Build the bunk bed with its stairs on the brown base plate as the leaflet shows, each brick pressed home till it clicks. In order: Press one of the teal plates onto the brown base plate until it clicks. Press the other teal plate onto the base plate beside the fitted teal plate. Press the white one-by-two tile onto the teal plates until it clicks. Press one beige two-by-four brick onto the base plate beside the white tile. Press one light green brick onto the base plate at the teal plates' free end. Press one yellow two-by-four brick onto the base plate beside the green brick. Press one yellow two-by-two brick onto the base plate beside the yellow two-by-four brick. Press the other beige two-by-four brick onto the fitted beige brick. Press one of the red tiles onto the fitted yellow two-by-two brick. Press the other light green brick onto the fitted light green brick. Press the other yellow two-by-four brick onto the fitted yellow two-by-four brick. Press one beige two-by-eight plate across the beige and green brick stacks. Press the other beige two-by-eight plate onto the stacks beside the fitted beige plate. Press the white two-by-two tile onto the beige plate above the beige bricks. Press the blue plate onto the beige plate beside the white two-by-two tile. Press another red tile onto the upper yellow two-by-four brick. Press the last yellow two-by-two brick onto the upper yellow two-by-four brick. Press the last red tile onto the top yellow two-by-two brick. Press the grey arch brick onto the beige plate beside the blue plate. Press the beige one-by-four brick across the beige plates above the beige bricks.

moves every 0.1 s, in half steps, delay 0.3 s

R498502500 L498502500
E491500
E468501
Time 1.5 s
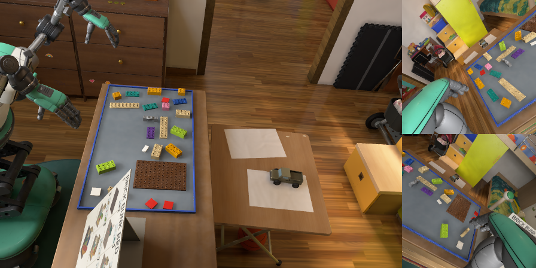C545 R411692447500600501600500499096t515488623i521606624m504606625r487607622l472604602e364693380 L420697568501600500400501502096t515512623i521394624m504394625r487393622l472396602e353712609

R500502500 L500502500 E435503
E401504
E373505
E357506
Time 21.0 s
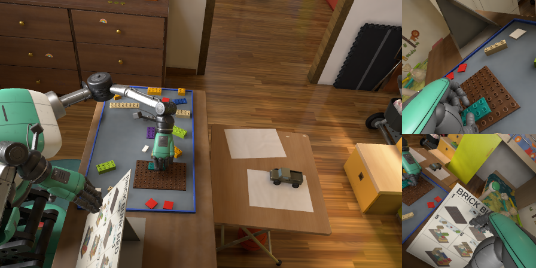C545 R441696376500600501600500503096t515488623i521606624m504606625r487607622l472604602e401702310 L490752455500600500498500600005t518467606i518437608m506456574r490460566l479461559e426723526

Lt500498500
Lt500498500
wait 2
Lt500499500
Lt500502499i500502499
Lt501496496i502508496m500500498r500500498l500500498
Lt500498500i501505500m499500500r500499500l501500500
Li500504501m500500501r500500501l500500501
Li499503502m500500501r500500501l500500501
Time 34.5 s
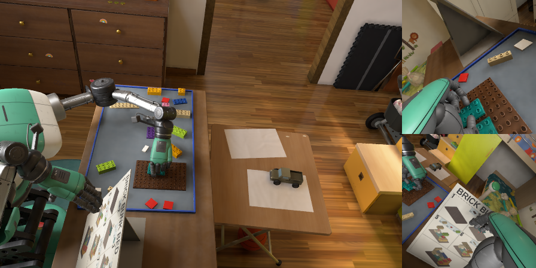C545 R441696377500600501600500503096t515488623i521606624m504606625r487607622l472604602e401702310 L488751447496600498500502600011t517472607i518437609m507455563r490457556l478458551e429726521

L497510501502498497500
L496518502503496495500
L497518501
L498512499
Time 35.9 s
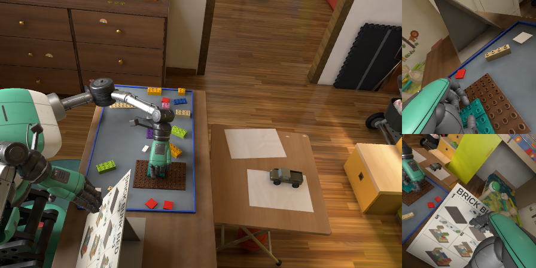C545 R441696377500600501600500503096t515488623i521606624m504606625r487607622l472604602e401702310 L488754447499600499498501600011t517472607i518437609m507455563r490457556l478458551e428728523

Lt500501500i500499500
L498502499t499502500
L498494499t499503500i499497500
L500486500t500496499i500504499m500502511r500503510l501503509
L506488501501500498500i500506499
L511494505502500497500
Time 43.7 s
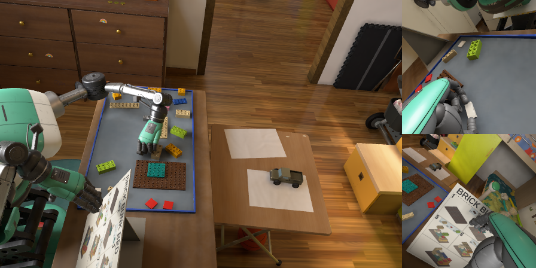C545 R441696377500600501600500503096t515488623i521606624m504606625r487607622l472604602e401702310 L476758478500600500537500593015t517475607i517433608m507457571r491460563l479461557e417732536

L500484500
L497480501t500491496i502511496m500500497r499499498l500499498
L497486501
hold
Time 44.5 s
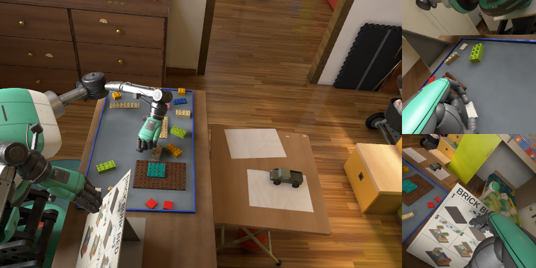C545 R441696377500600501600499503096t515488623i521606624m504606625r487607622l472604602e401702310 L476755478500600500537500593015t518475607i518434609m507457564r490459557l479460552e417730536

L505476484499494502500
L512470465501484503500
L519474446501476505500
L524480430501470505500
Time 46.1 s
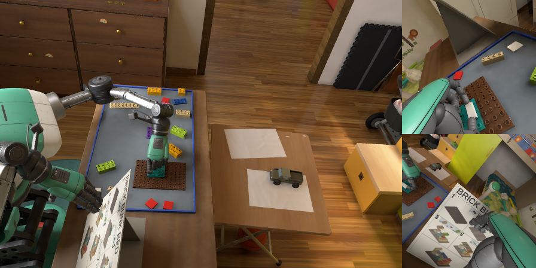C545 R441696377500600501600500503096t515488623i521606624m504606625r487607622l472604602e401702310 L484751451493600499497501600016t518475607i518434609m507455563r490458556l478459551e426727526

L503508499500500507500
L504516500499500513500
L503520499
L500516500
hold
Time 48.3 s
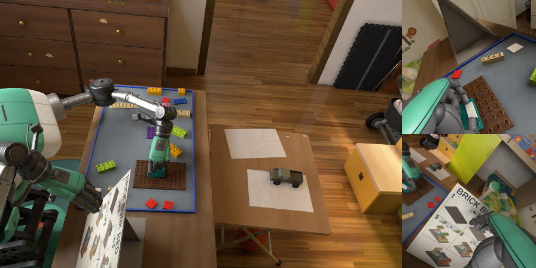C545 R441696377500600501600500503096t515488623i521606624m504606625r487607622l472604602e401702310 L484753451486599498497501600016t518475607i518433609m507455563r490458556l478459551e428728524

hold
L500506500t500496499i500506498
L500504500t500500501i500501500
Lt500501500i500499500
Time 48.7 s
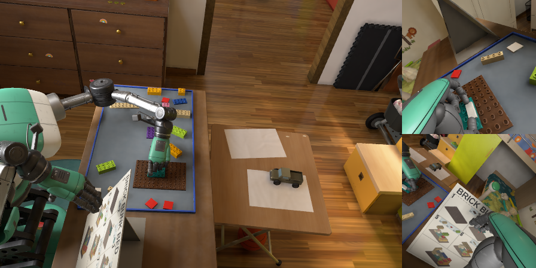C545 R441696377501600501600499503096t515488623i521606624m504606625r487607622l472604602e401702310 L484754451486599498497502600016t518475607i518433609m507455563r490458556l478459551e428729524

L500502500t500502500i500498500e499488502
L498496499t500503500i500497500
L500488500t500503500i500497500
L498490499t499504499i499494499m500501504r500500503l500500502
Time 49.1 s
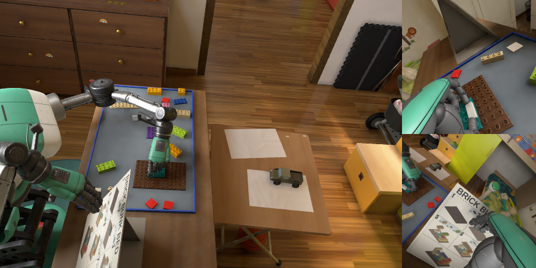C545 R441696376500600501600500503096t515488623i521606624m504606625r487607622l472604602e401702310 L484754451486599498497502600017t518476607i518433609m507455563r490458556l478459551e428729524

Lt499502499m500500506r500501504l500501503
Li499497499m500500506r500503505l501502506
Lt500496500i500504500m500501508r500502507l501502507
Lt500495500i500505500
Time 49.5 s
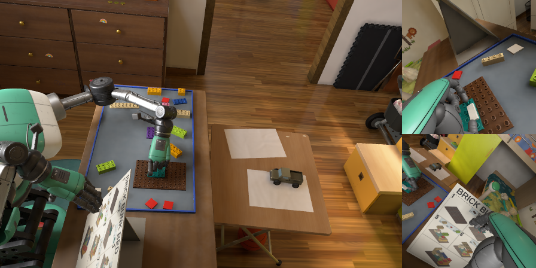C545 R441696377501600501600499503096t515488623i521606624m504606625r487607622l472604602e401702310 L484753451486599498497502600023t517480607i517428608m507456565r490458558l478459552e428727524

Lt500495500i500505500
Li500505500
Li500505500
Lt501498500i501505500
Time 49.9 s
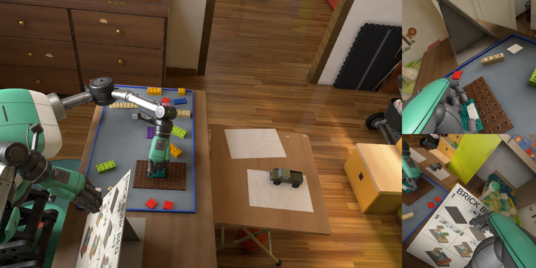C545 R441696377500600501600500503096t515488623i521606624m504606625r487607622l472604602e401702310 L484753451486599498497502600018t517477607i517430608m507457574r490460565l479461560e428727524

Lt501497500i501505500
Lt501497500i501505500
Lt500496500i500505500
Lt500496500i500505500
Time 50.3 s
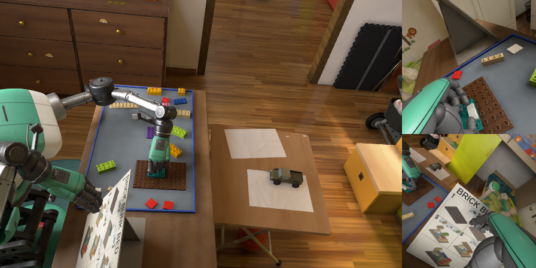C545 R441696377500600501600500503096t515488623i521606624m504606625r487607622l472604602e401702310 L484753451486599498497502600012t517474607i518436608m507457574r490460566l479461560e428727524

Lt500496500i501505500
Lt500496500i501505500
Lt500496500i501505500
Lt500496500i500504500
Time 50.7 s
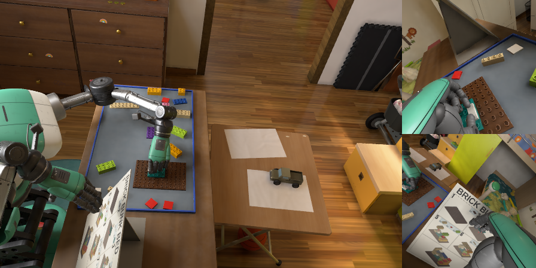C545 R441696377500600501600500503096t515488623i521606624m504606625r487607622l472604602e401702310 L484753451486599498497502600004t518469607i518442608m507457574r490460566l479461560e428727524

Lt500497500
Lt500496499
L500502500499500497500
L499506502502500485500t500495500
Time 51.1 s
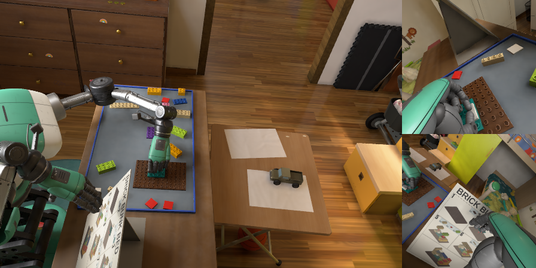C545 R441696377500600501600500503096t515488623i521606624m504606625r487607622l472604602e401702310 L484753451486599498497502600000t518464607i519448608m507457574r490460566l479461560e428727524

L497512501505500473500
L495518501505500477500t500498500i500501499
L497522501t501498498i501504498m500500499r500499499l500500499
L499526502t501492495i502509495m500500497r500499498l500500498
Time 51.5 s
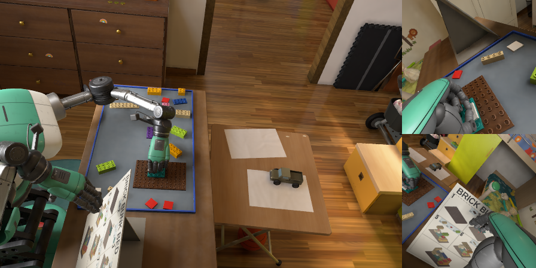C545 R441696376500600501600500503096t515488623i521606624m504606625r487607622l472604602e401702310 L484753451490599498497502600000t518461607i519448608m507457574r490460566l479461560e427727525

L501528503t502486491i503514491r500500497l500500497
L500528504t503483489i504516489m500500497r500500497l501500497
L500524504
L500510504t502489493i502510494r500499500l501500500
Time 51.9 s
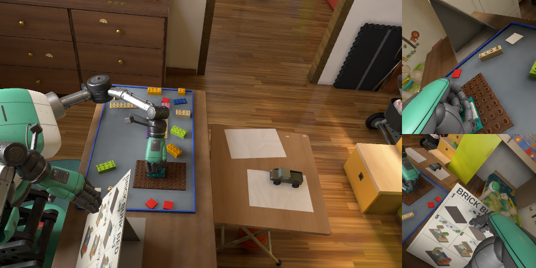C545 R440696376501600501600499503096t515488623i521606624m504606625r487607622l472604602e401702310 L484755451501600499497501600000t518460606i519449606m507457573r490459565l479461559e425728528

L499494502t501501500i500497499m499500502r500500502l500500502
L499482502t500509502i499488501
L500474500t500511503i498488502r500500502l500500502
L498482499t499509502m500500502r500500502
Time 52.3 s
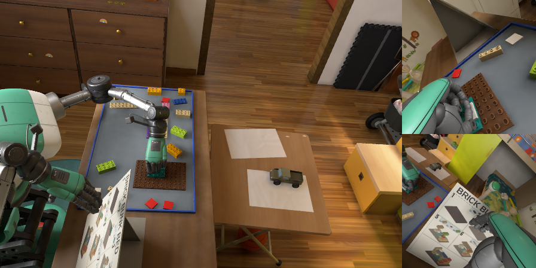C545 R441696376500600501600500503096t515488623i521606624m504606625r487607622l472604602e401703310 L484755451500600499497501600000t518459605i520449606m507457570r490459562l479461557e425728528

Lt499504500l500500501
Lt500501499
hold
L499500502
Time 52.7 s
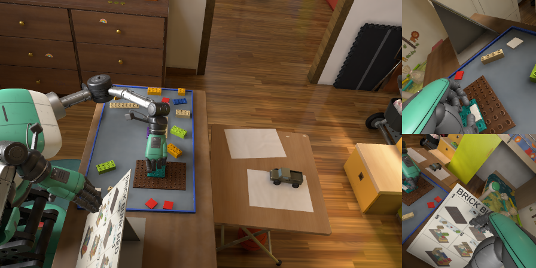C545 R440696377501600501600499503096t515488623i521606624m504606625r487607622l472604602e401702311 L484751451500600500497500600007t518469607i518437608m506457573r490460565l479461559e425727527

L500492500r500500501e499484497
L500484500
L500478500
L500480500
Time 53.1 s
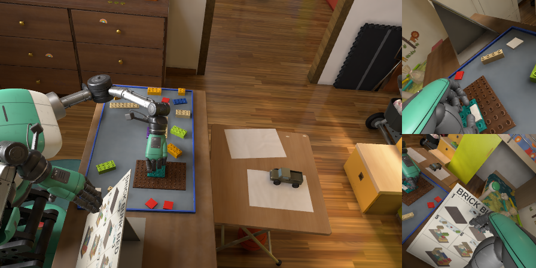C545 R441696377500600501600500503096t515488623i521606624m504606625r487607622l472604602e401702310 L484751451500600500497500600008t518470607i518437608m506457574r490460565l479461559e425727527

L500486500
hold
hold
hold
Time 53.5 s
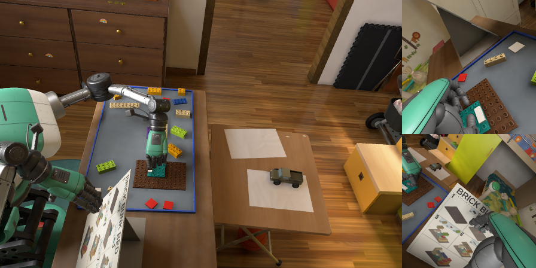C545 R441696377500600501600500503096t515488623i521606624m504606625r487607622l472604602e400702310 L484746451500600500497500600008t518470607i518437608m506457574r490460566l479461559e425724527

hold
hold
L500504500
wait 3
Lt500501501i500498502m500500501
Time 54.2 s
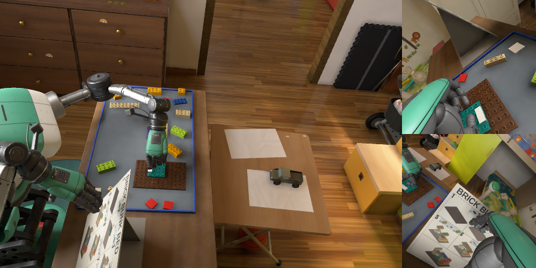C545 R441696377500600501600500503096t515488623i521606624m504606625r487607622l472604602e401702310 L484746451500600500497500600008t518470607i518437608m506457574r490460566l479461559e425724526

Lt500507509i499490511m500499510
Lt501521517i501475517m498486535
Lt500534515i504465512m499463546
Lt498531507i504473504m500443537
Lt498520500i505487500m502457516
Lt498509499i503496500m502475502
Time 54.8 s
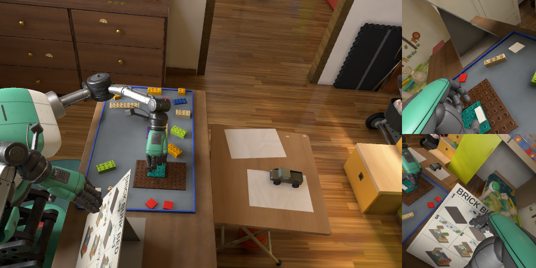C545 R441696377500600501600500503096t515488623i521606624m504606625r487607622l472604602e401702310 L484746451500600500497500600035t518484621i517417624m505451600r490460566l479461559e425724526

Lt499505499i502497499m501489499
hold
Lt499499501i501502501m500501500
L502500508500496500500t499493501i500508501m500509500
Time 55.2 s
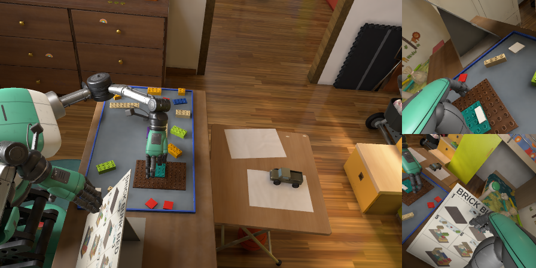C545 R441696377500600501600500503096t515488623i521606624m504606625r487607622l472604602e401702310 L484746451500600500497500600096t516511623i523396625m506399626r490460566l479461559e425724526

L504496521500490500500t500488501i500508501m500512500
L509492538500480500500t500488501i500506500m500505500
L514492553500470500500i500504500m500505500
L517494564500464500500i500504500
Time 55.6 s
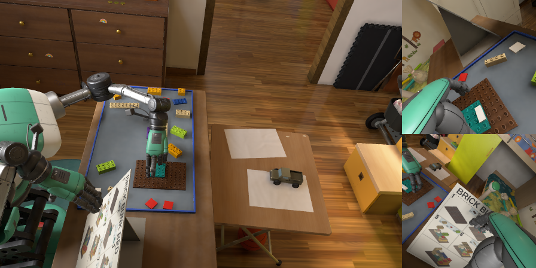C545 R441696376500600501600500503096t515488623i521606624m504606625r487607622l472604602e401702310 L484746452500600500496500600096t515510624i524399626m506399625r490460566l479461559e425724527

L519498573502462501500t500503500m500505500r500500499
L521498574502462501500t500504499i500499500m500501500r499500500e466488529
L521498574501462498500t500497500i500501500m500502500
L519498573501460498500t501483500i500508501m500507500r500500498l500500498
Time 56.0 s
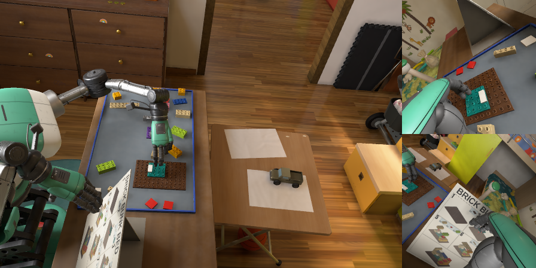C545 R441696377500600501600500503096t515488623i521606624m504606625r487607622l472604602e401702310 L488744464499600500474500597075t515498625i523407626m506408625r490460566l479461559e421724532

L519500573500460500500t501471498i499515500m500513498r500500497
L519500573500460500500t500504499i500499500m500497500r500500501l500500501
L521502574502460501500t499514499r500500502
L521502574503462499500
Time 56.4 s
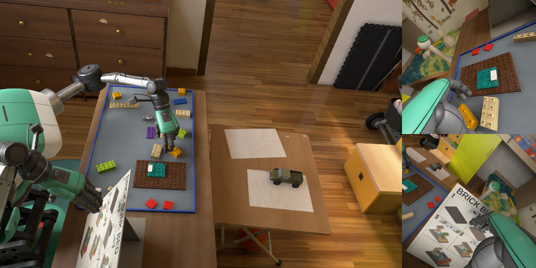C545 R441696377500600501600500503096t515488623i521606624m504606625r487607622l472604602e401702310 L493743479500600500448500585062t516490626i523412626m506414625r490460565l479461558e414723538

L522502572501462498500e479490511
L519502573501460498500
L519502573500460500500
L521504574502460501500
